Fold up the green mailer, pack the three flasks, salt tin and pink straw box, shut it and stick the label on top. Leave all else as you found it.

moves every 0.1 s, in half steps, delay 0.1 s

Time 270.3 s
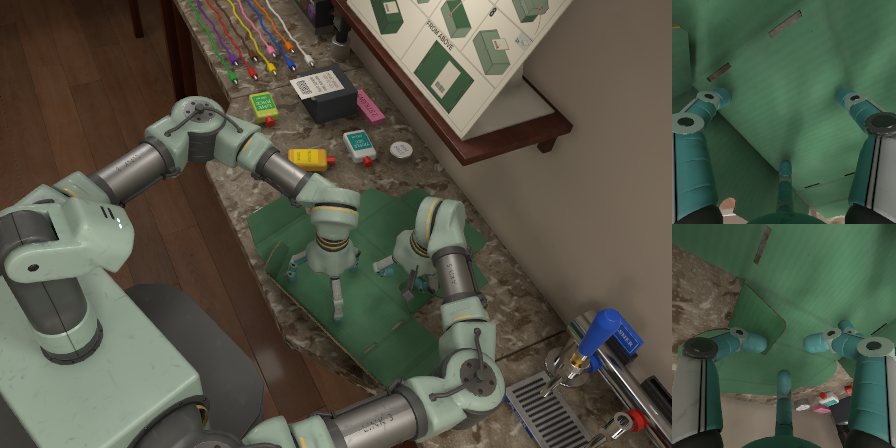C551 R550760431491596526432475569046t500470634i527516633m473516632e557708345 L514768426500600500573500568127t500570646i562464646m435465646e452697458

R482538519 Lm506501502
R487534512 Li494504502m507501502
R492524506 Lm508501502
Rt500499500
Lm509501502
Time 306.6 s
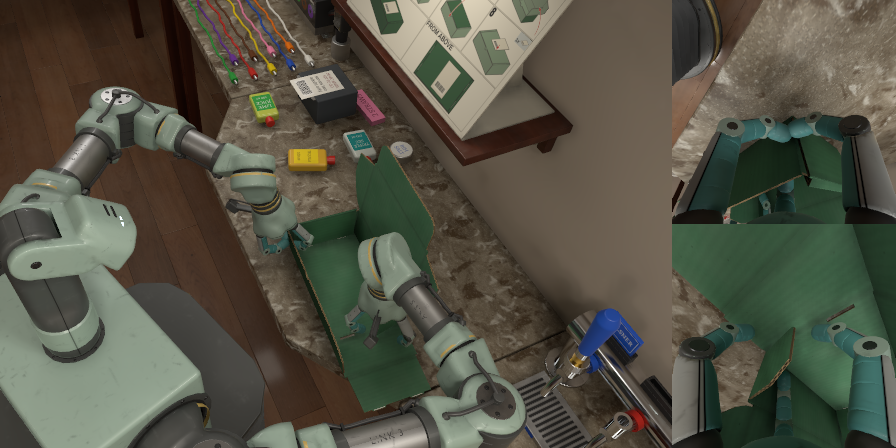C551 R540765405512599511432500574077t500453646i539521645m459524646e562706334 L493768449527596506485498599007t500514629i502501627m483493632e412706472

Ri500500501m496502502
Ri499500500m501499500
Ri499500500m503498499
Rm504497498
Rm505496498
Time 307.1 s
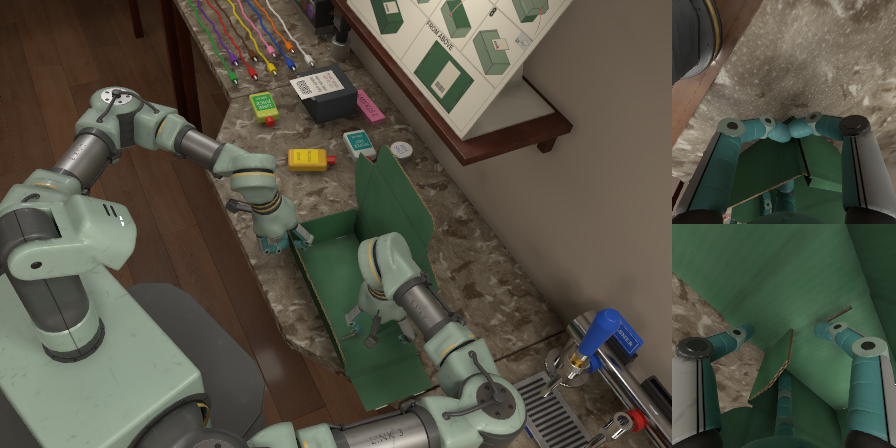C551 R540765405512599511432500574082t500454646i540523646m453528649e562706334 L493768449527596506485498599007t500514629i502501627m483493632e412706472

Rm504496498
Rm503496498
R498490496m502497499 L498496496
R497474495499500502500 L496496492500498500500
R490452497499496502500m501499500 L493496484500492500500
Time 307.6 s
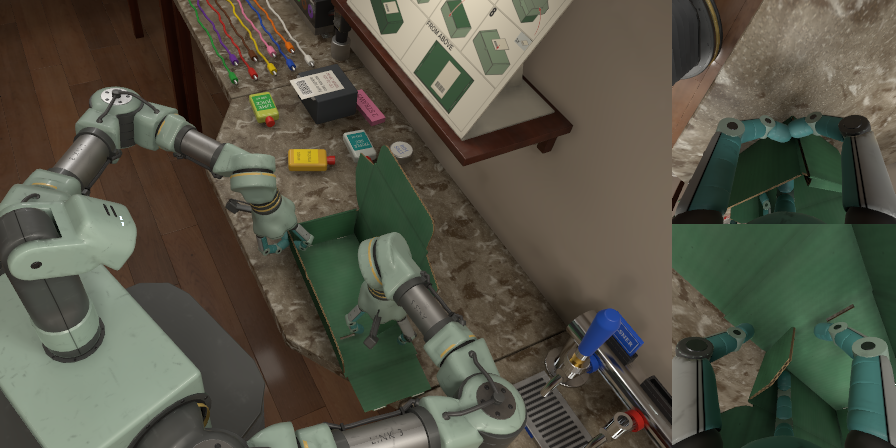C551 R540765405512599511432500574076t500454646i540523646m460523646e562706334 L493768449527596506485498599007t500514629i502501627m483493632e412706472

R480430502497492503500 L491498474500488500500
R466428513496484502500 L487498466500482500500
R447446529492474504500m499500500 L484498457500478500500m521510482
R436472545490464505500 L483498452500474500500
R435492558489460507500 L481498448500472500500t500491494
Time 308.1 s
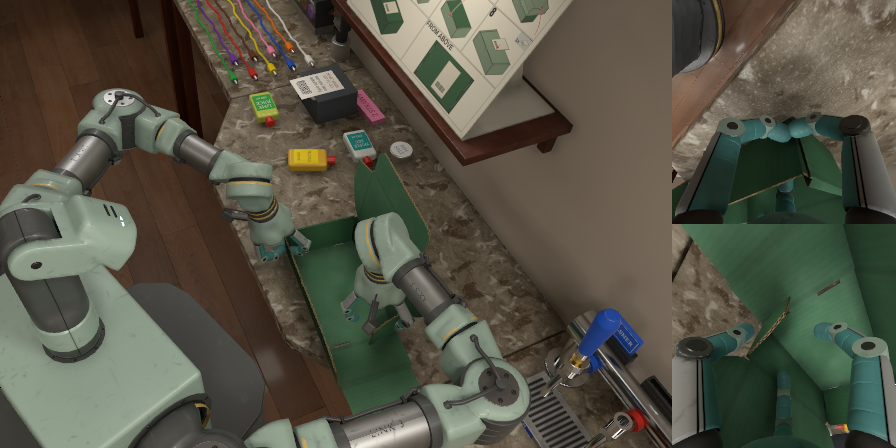C551 R536754406510599510427500569076t500454646i540523646m461522647e561698338 L491768444526596508476499597005t500512628i502501628m484494631e414707472

R443506567488456508500 L484498447500472500500
R451516574488456508500t500502500 L486496452502474501500m520504484
R459524573491456508500 L489498460502478501500t500493494
R466532571492460506500 L493498468500484500500
R475540557493468505500 L494498476500490500500
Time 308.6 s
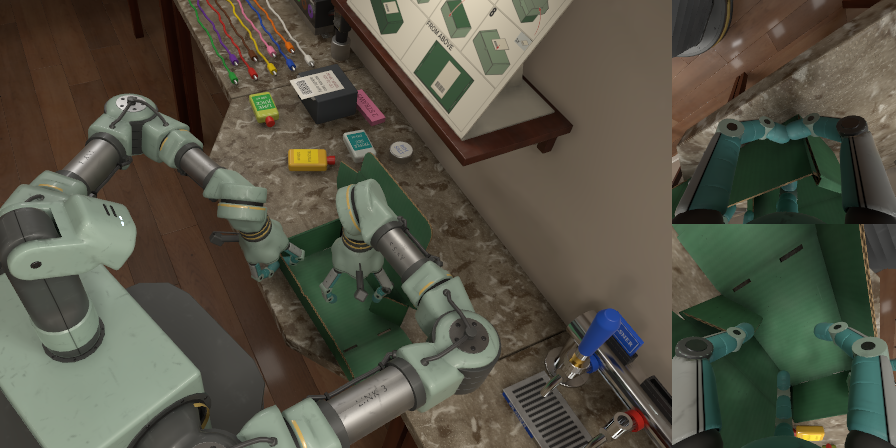C551 R525755420503600503410501545076t500454647i540523646m460522646e553697354 L488768435524596513458498591003t500511628i501500627m484499630e419709471

R483550536
R491552516499490502500
R497550503
R501542498
R500538497
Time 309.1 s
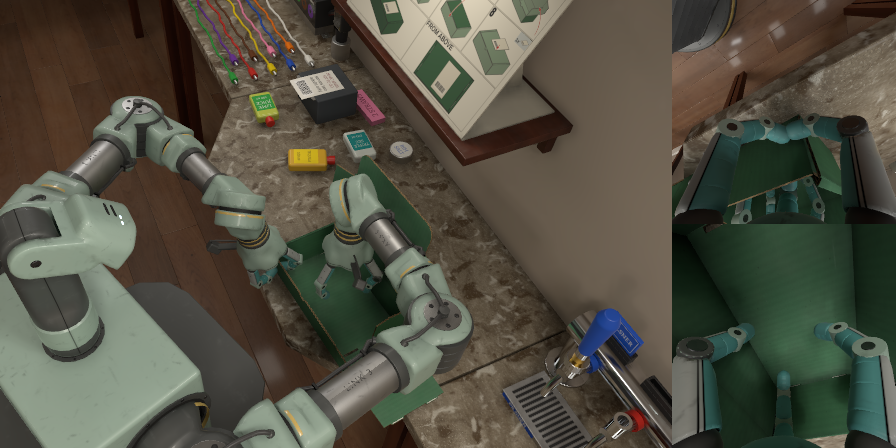C551 R521765427500600500405500531076t500454647i540523646m460522646e548702362 L487768433524596514454498589003t500511627i501500627m484500630e421709470

R500534497 Lt500493495
R498534496
R498538496t500499500m499501501 L501494498m521503484
Ri498501501m499502501
R501538496i498501502
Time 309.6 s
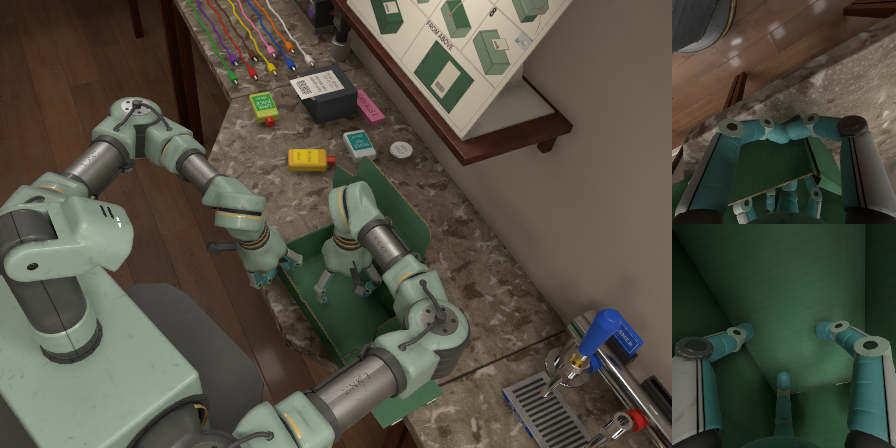C551 R521768427500600501405500531076t500454646i541522645m461522646e547704362 L487768432524596514454498589003t500511628i501500627m484500630e421710470

Rt500500501
Ri497502503m499503502
hold
Rt500500501i496502503 Lm519506484
Rm498503502 Lt500497497i492504491m514504488
Ri496503503m498504502 Lt500505502i507496501m503498497
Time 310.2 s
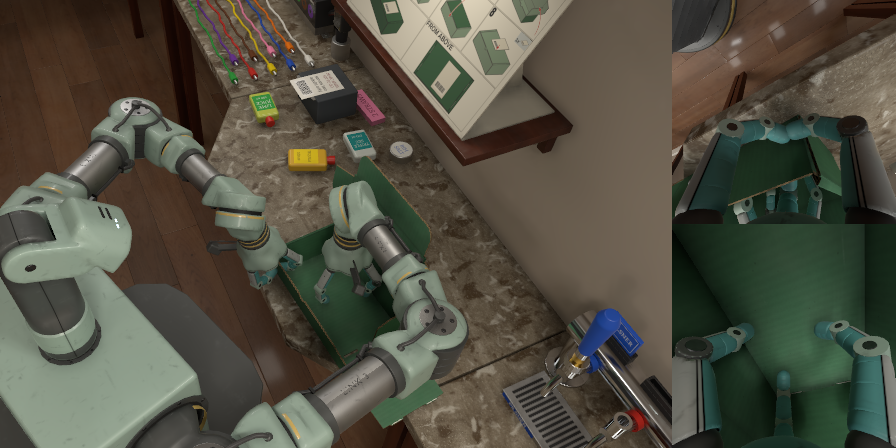C551 R521768428500600500405500531076t500454646i541522646m461522646e547704362 L487768432523596514454498589003t500511628i501500627m484500630e421710470

Rt500500501i495503503 Lt500513505i519489505m494493502
Rm498504502 Lt500513506i521488506m492491503
Rm498504502 Lt500513505m491490503
Lt500508502m494491502
Ri495503502 Lt500502500m497492501
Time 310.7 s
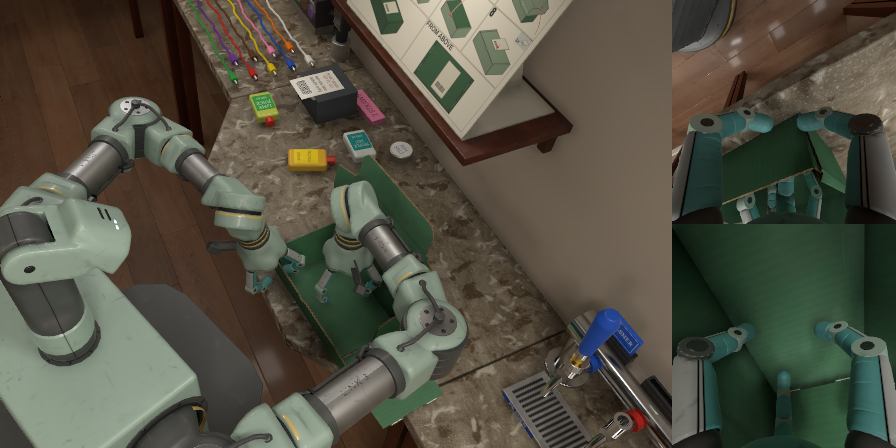C551 R522768427499600500405499531076t500455647i541523647m461522646e547704362 L488767432524596514455498589034t500526634i520488633m477490632e421709470

Lt500499499m499494501
Rt500499501m497505502 Lt500497499m500497500
Ri494503502 Lm501499500
R498540496 L498498509496506499500m502501500
L496496517491516495500m502502500
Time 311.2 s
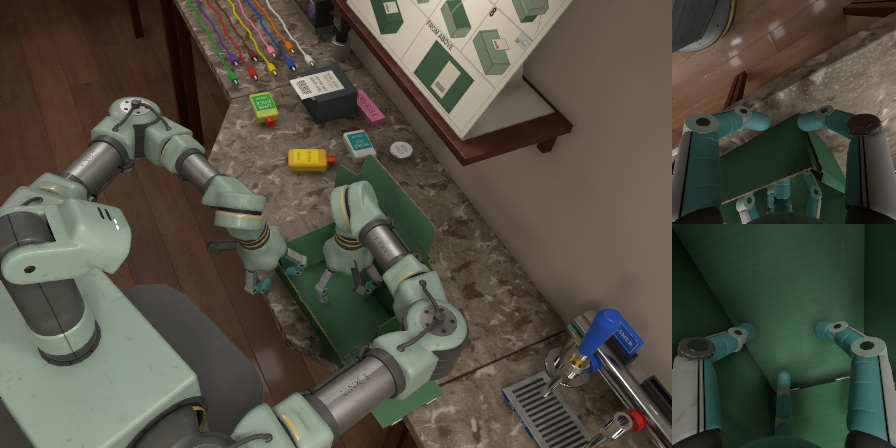C551 R522768427499600500405499531075t500455647i541523647m461522647e547704362 L488768432524596514455498589038t500525633i522487633m476482633e421709470

Rt500498500 L499496523493524496500m503503500
Ri494503501 L508496525498528499500m503504499
L514498520503528500500m504505499
Ri493503501m496506501 L517500514506524502500m503506498
L514502509504516501500
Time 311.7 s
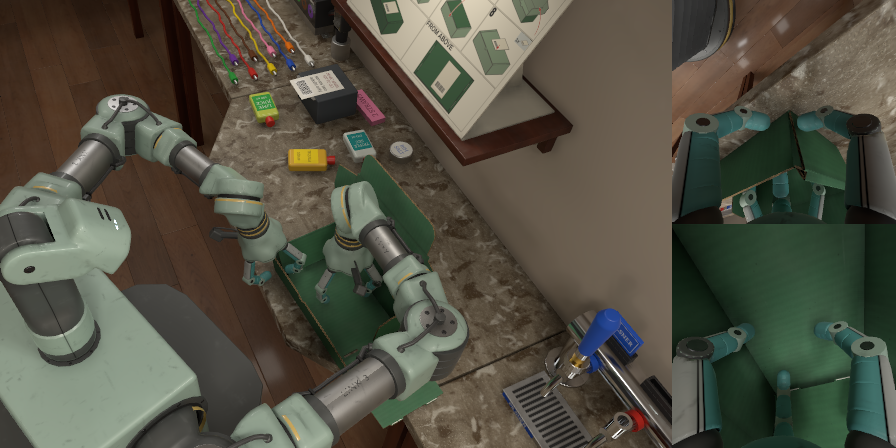C551 R522768427499600501405499531076t500455646i541523647m461522647e547704362 L489767435527596508470501595036t500525633i522487633m479482633e416709471

L509502505m501506499
L504502501502504501500m500507499
Rt500497501
Lm499507500
Rm496507502 Lm499508500
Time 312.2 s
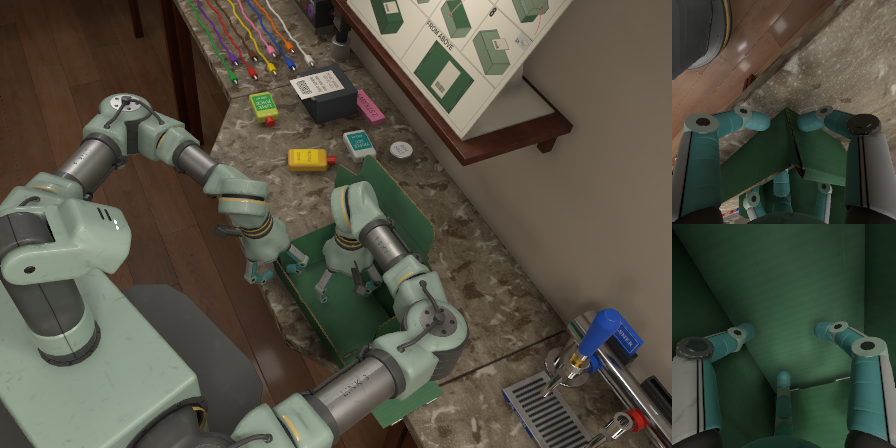C551 R522768427499600500405499531076t500455646i541523646m460522646e547704362 L490767435526596508476499597034t500525633i522487633m481484632e417709471

Ri492503502 Lm498508500
Ri492503501 Lm498508500
L502502507t500495500i495503500m499505500
Rm496507501 L504502508506500502500m499502500
Rt500496501 L504504511512500505500t500501500
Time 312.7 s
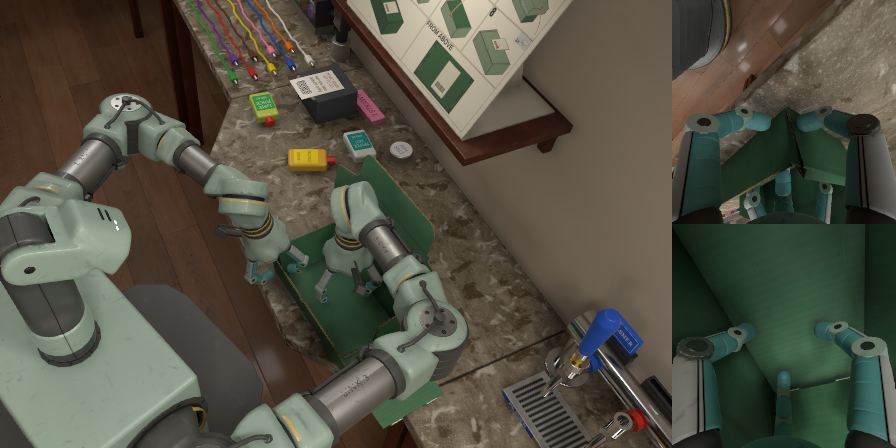C551 R522768427499600501405499531076t500455647i541523647m460522647e547704362 L490767435526596508476499597032t500524633i520489633m479486633e417709471

L504506511516500509500i495503500m499502500
L501508511518498510500t500502500i495503500
Ri491503501m495508501 L497506513515496510500i495503500m499503500
L496506515512496510500t500495498i494503496m505507497
Ri491503501 L494506516t500488494i485508488m515512491
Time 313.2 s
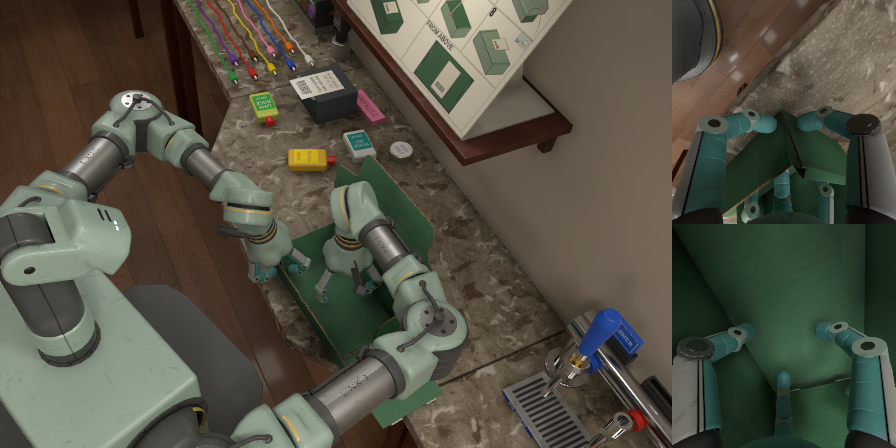C551 R522768427499600500405499531076t500455647i541523646m460522646e547704362 L490768436522596517477488596031t500524633i515491634m478483633e422706470

L494508516t500483489i478513479m523517483
L494506516t500486490i477514478m524517481
Rt500495500 Lt500487492m522517483
Rt500495501m498505502 Li480514480m518517485
Rt500495501i493501502m500504502 Li481513481m515517488
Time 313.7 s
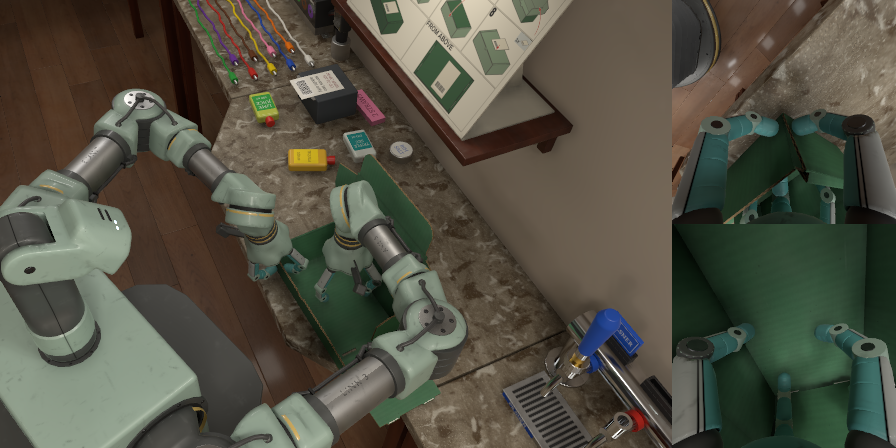C551 R521768428499600500405499530079t500454646i539525646m457526646e547704363 L489768438519596519477485596021t500518630i512492632m485484629e424705470

Rt500499501i495498501m501501501 Lt500487491
Rt500505500i493495500m507496500 Lm514518488
Rt500509498i489492498m513492498
Rt500510498i488491498m514491498
Rt500509499i490492499m512492499
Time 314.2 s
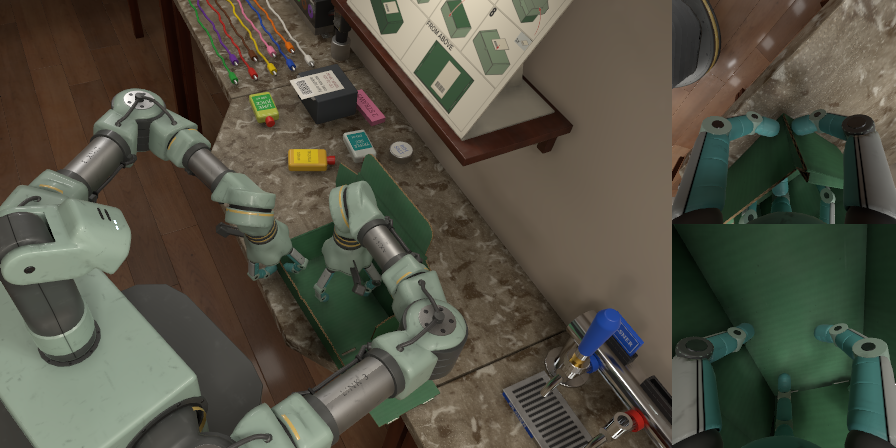C551 R521768428500600501405500531077t500455646i538524645m457525646e547704362 L489768438519596520477485596020t500518631i512492631m484484630e424705470

Rt500505500i495495501m509494500
Rt500503501i499498502m505496501
Rt500501501i503501502m502498501 Li482513483m513519489
L500500506t500490493i485511486m510517492
Rt500500501i504502502m501499501 L503500503t500492494i488510489m507516494
Ri505502502m500499501 L503500503t500493495i490508491m505515496
Lt500494495i491507492m503514496
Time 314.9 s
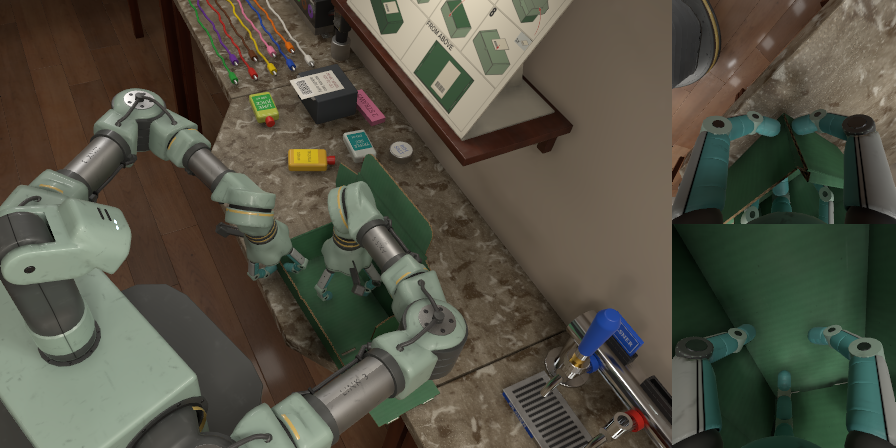C551 R521768428501600501405500531068t500456646i533520644m462523645e547704363 L489768438519596519477485596020t500519631i512493631m484485630e424705470

Rt500499501m500500501 Li492505493m502513497
Ri505503502 Li493504494m501513497
Li494504495m500513498
Ri506503502 Li494503495
R498534493t500508497i497498498m505497500 Lm499512498
R500524494t500517494i485491494m518489497 Li495503496m499512499
R498512496t500528490i473484487m531482490
R500498494t500528486i470482481m537478485
